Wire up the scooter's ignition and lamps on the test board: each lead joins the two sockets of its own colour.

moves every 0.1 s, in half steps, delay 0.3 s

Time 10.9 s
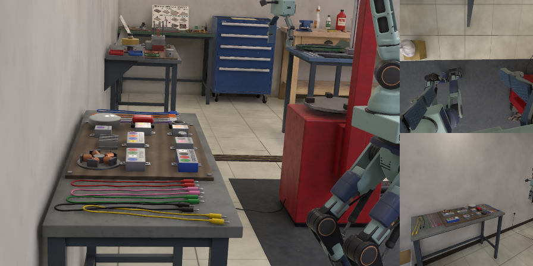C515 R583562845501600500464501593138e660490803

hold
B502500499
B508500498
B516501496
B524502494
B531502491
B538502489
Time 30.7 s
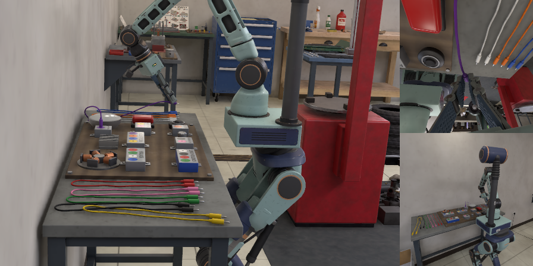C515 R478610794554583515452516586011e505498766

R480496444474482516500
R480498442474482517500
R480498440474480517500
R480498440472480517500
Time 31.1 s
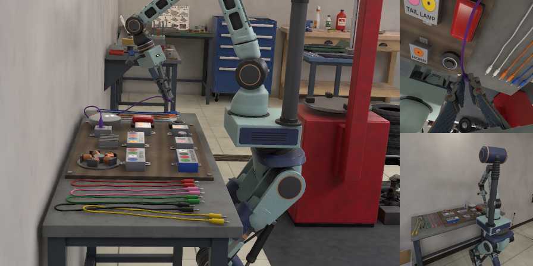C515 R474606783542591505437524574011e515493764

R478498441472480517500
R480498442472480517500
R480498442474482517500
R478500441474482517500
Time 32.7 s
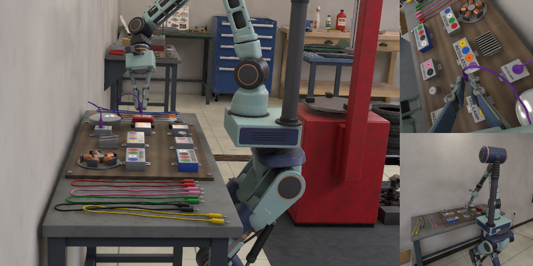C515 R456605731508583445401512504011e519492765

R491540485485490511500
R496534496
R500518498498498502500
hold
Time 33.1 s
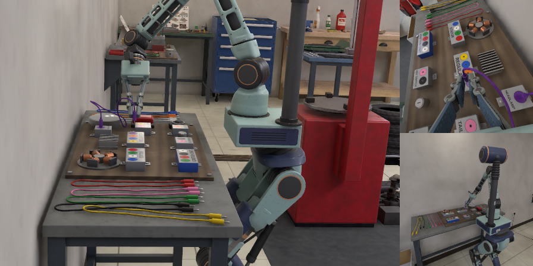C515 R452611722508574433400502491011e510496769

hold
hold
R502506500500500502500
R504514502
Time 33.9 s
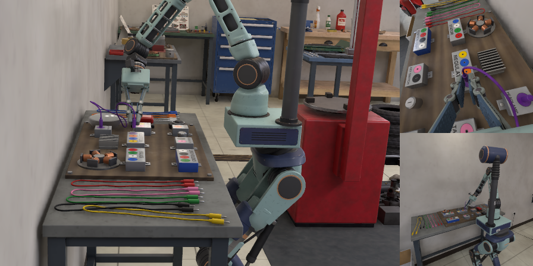C515 R452616722507573432401499489011e505499772

R500512500
R500514500
R500516500
R500518500
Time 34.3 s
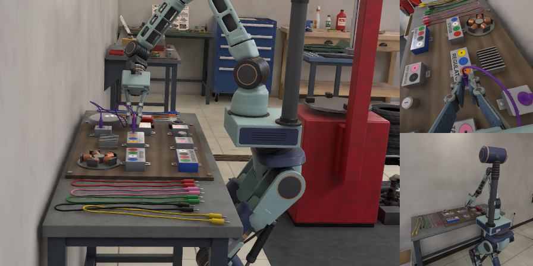C515 R452618722506573431401499490011e504500773

R500518500
R500522500
R500524500
R500524500
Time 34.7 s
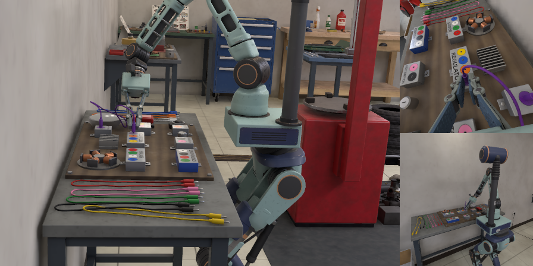C515 R452619722506572431401498490011e503501774

hold
R500518500
hold
hold
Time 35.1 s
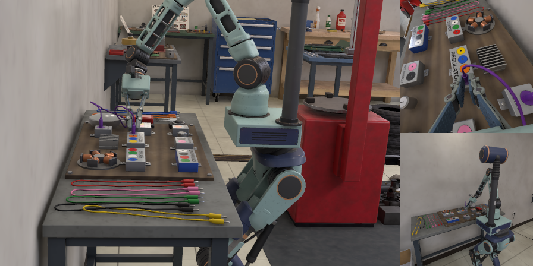C515 R452621722506571430401498490011e501502775

R500510500
R500500500506500499510
R500500500504500500507
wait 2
R500496502
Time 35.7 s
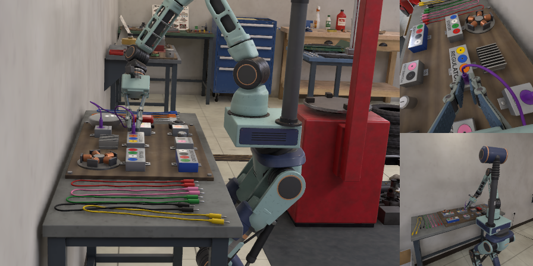C515 R452621722506572431400499490019e502502774

R501478514
R499458528502500498500
R496434538507506495500
R496418542513512489500
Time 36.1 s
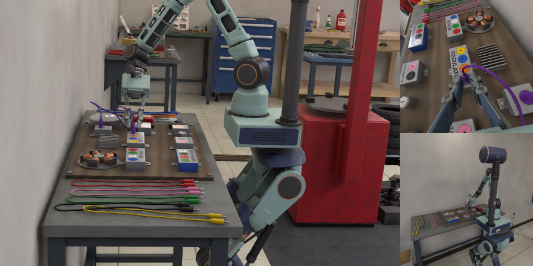C515 R452620723506572431401499490018e503501774

R500410542518516486500
R502414542520518482500
R505434547522520478500
R509460553524522478500
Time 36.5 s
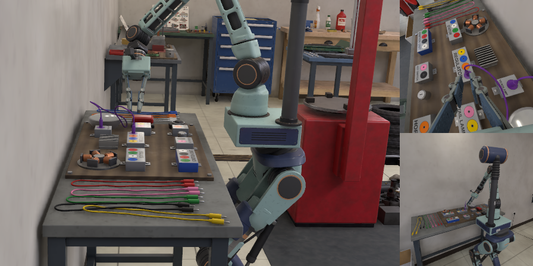C515 R451605731506577436400504497018e513495770

R512486558524522478500
R514500560524522478500
R514506562524522478500
R514506564524522480500
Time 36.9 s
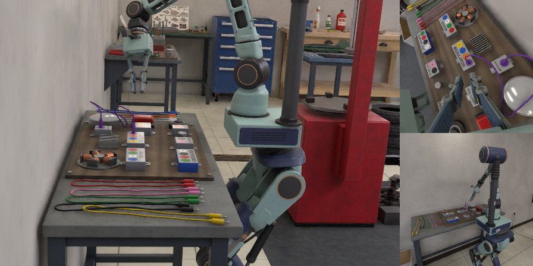C515 R453592742508586450403518515018e523491765

R516506562526522481500
R514506560526522479500
R514506560524522478500
R514508560524522480500
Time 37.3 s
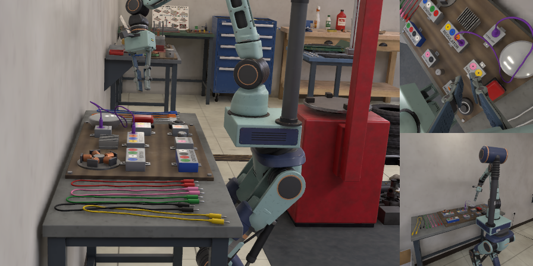C515 R456593756515592464411528535018e523491765

R514506560526522481500
R514506562526522481500
R512508562524524480500
R514508562524524478500
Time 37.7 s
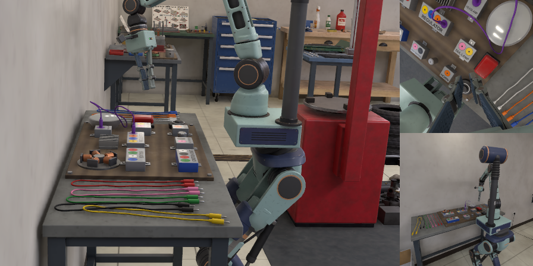C515 R459594769525594478423533555018e520492766

R512508560526522479500
R512508558526522481500
R512506560524522480500
R512506562524522480500
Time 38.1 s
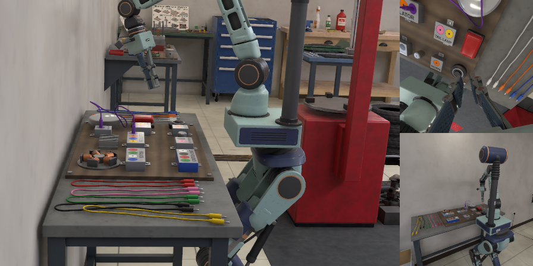C515 R462596782537593490440532573018e514494767

R512508560524522480500
R512510558526522479500
R512512560526522479500
R510520557524520480500
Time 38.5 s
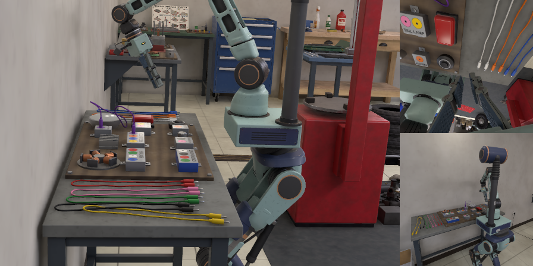C515 R465597795549587499458525587018e506498769

R509544549524522480500
R506568539524520480500
R502584522520516484500
R501582510515512489500
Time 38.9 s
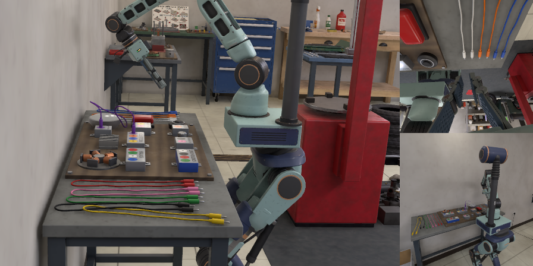C515 R467601808563578505476513596018e496505772

R500568502511508495500
R498546498506504497500
R500522498
R500508500
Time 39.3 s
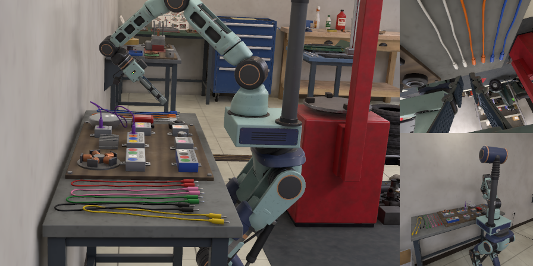C515 R468618812572569507489502599018e483518775

hold
hold
R512512501
R526524503
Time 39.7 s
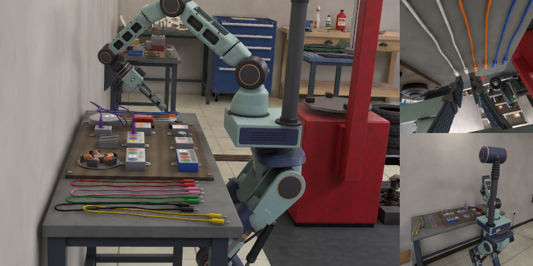C515 R468622812573568508490500599018e479522775

R530526503
R526524503500500502500
R522522502
R518522502
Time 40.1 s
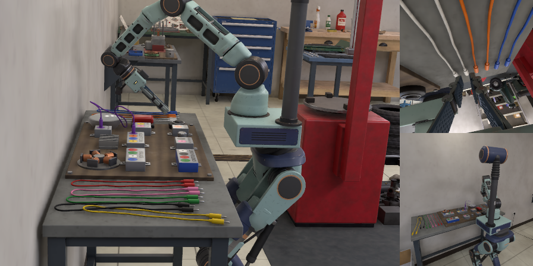C515 R472626812573568507490500599018e480521775

R514520501
R512516501
R508508501
R504504500
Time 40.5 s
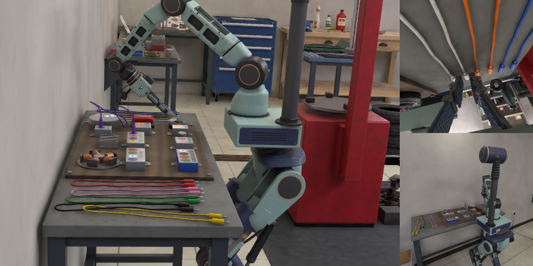C515 R476631813572569507490500599018e480521776

R502504500500500500482
hold
hold
R502502502500500500500
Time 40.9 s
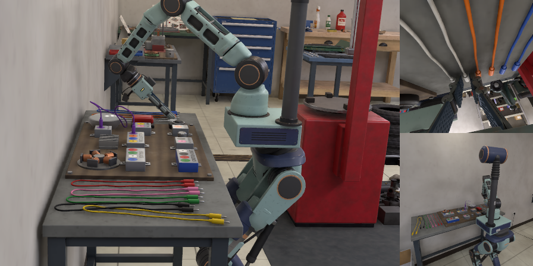C515 R477632813572569507490500599018e480521776

hold
hold
hold
hold
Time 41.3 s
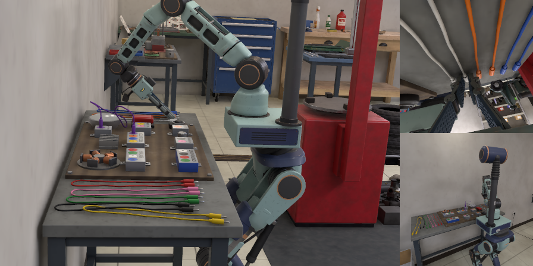C515 R477632813572569507490500600011e480521776

R500482502496496504500
R502458502489490507500
R504432498483484512500
R503422494478482514500
R504424484477480514500
R505432470477478514500
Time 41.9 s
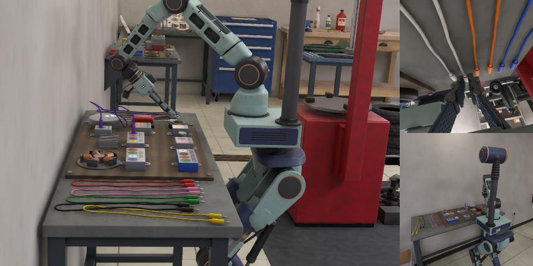C515 R478628813570571507486504599011e483517776

R509448453476478516500
R510464437474476516500
R510480421474476516500
R511490411474478516500
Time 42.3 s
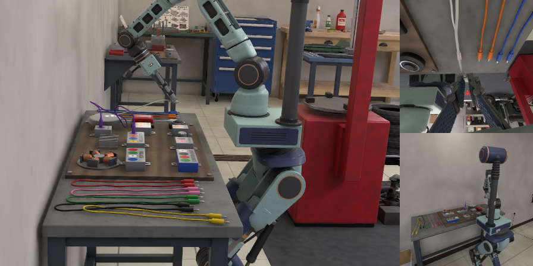C515 R478612809560580505470517594011e499503774

R512496403474478516500
R512498401474478516500
R512498401474478517500
R512498405474478517500
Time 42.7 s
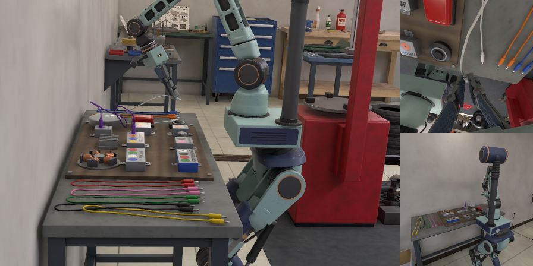C515 R481606793550587499451529582011e513495769

R512498405474478516500
R510498402474478516500
R510498401472478515500
R512498403472478515500
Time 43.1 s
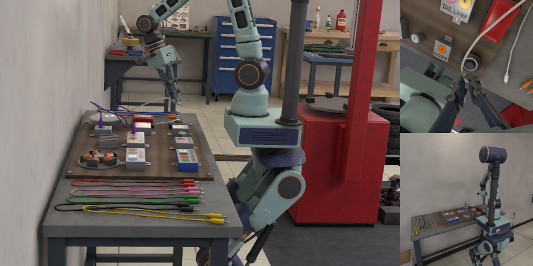C515 R484606772539592490434535566011e526490763

R512498401472476517500
R510498402474478517500
R510498401474478517500
R510500402474478516500
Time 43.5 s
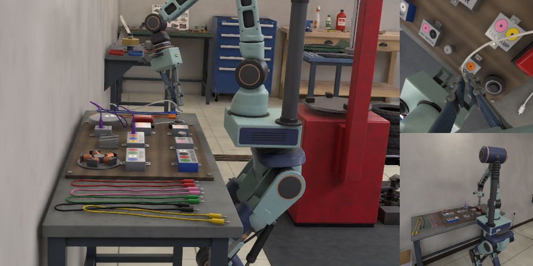C515 R486606750531593479420537546011e535488759

R510500402472478515500
R510498401472478517500
R508498398472476517500
R510498399474476517500
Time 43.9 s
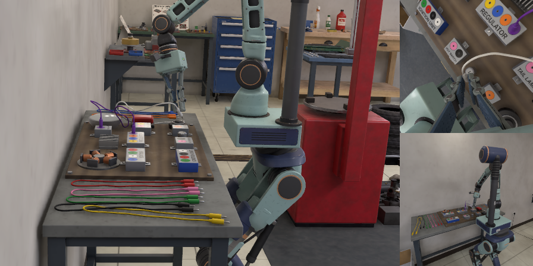C515 R489606729523591467409533525011e541487757

R508500398474478517500
R510500401472478517500
R508500398472478515500
R506502402474478516500
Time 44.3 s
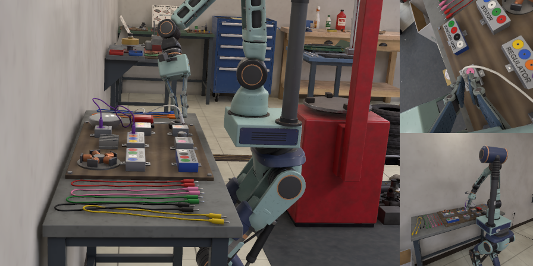C515 R491606707519586453403523503011e541487755

R504518422476480516500
R503536448479484512500
R501540472485490509500
R497534488491494505500
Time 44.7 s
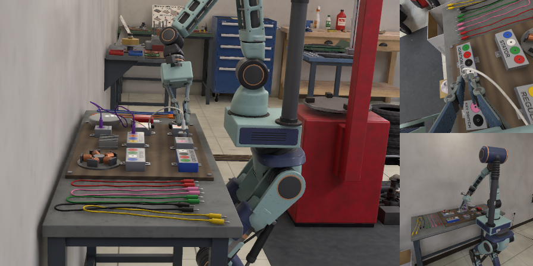C515 R493606686518579441402510483011e535488754

R498520498496496504500
hold
hold
hold
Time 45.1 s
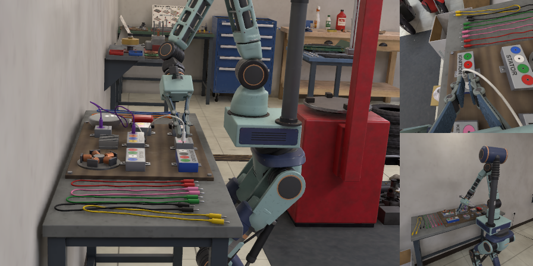C515 R493613679519573434404501473011e523491753

R502506502
R504512504
R502512504
R500508502
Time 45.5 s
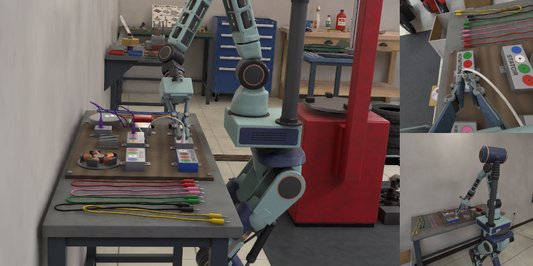C515 R493614679519573434404500472011e521491753

R500508500
R500510500
R500514500
R500514500
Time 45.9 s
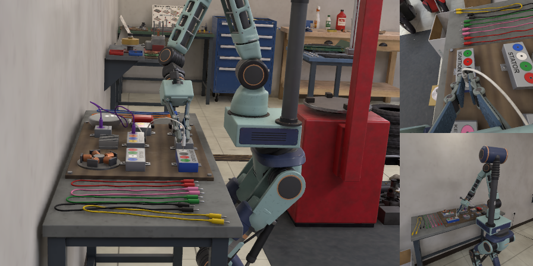C515 R494617679519573434404500472011e519492753

R500516500
R500516500
R500516500
R500520500
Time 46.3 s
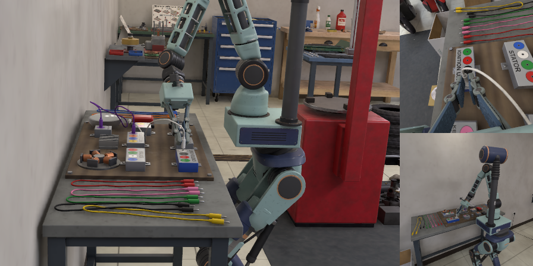C515 R494619679519572434404500472011e517493753

R500522500
R500520500
hold
hold
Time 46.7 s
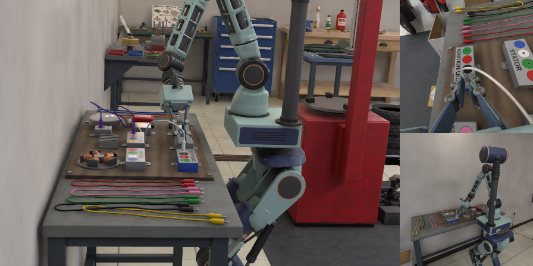C515 R494620679519572433404499472011e514494753

R500508500
R500500500506502501510
R500498500504500502507
hold
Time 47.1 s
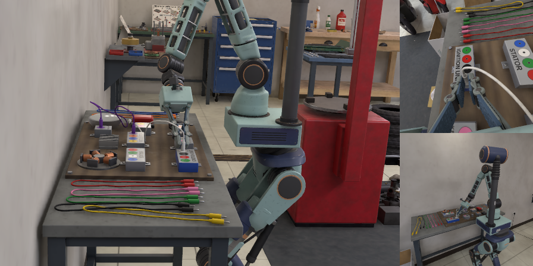C515 R493621679519571432404500472011e513494753

hold
hold
hold
R498496502
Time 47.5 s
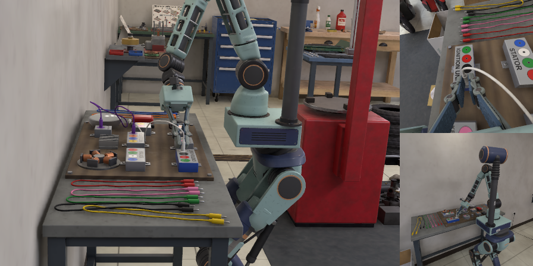C515 R493621679519573434404499472011e515494753

R495482512
R490462523502502500500
R485442531506502501500
R477426532512500501500
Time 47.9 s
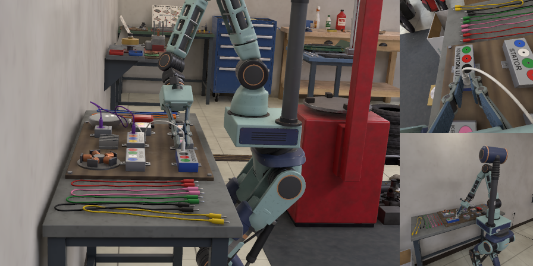C515 R493620680519573434404499472018e515493753

R469414531518500502500
R463414530524502504500
R457428546530504505500
R453450564536504506500
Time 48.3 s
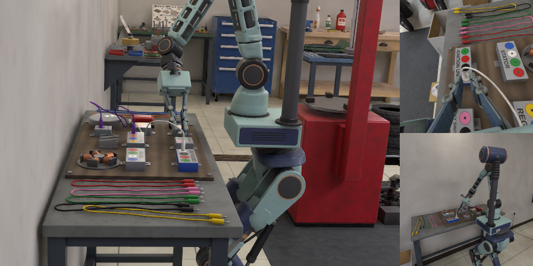C515 R490608685517576437404500473018e530489754

R452476580538504506500
R455496588536504506500
R457504592536504506500
R459508592538504506500
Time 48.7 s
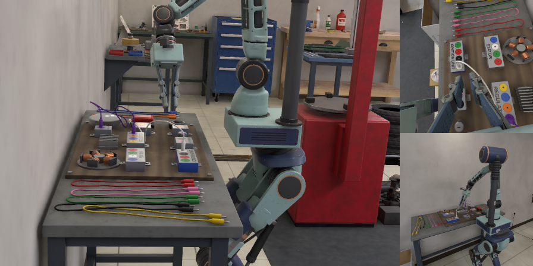C515 R481593696513588455403501476018e543487754

R459510592538504506500
R459510590537502508500
R459508590537502508500
R459508592538504506500
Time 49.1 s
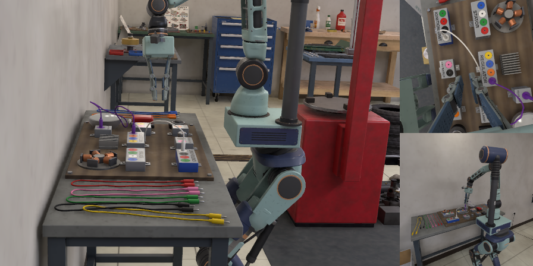C515 R471593715508598479402503479018e542487755

R457510590536504506500
R457512592537504508500
R459512590537504508500
R459510590537504508500
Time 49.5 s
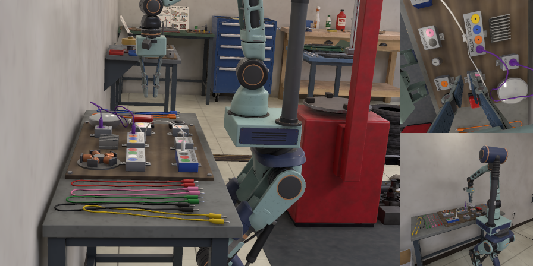C515 R463594735503600506402504482018e537488755

R459512590538502506500
R459514588538502506500
R459520586537502508500
R462530583537504508500
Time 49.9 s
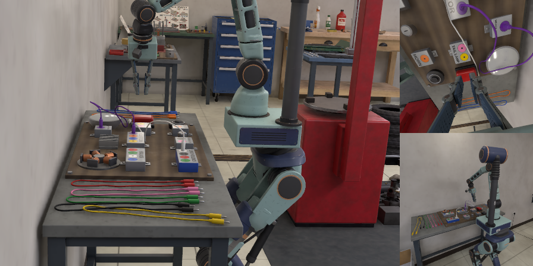C515 R454596755499595532401503487018e529489755

R469554565536504506500
R477578550532502505500
R487586527524500504500
R497582508516500504500
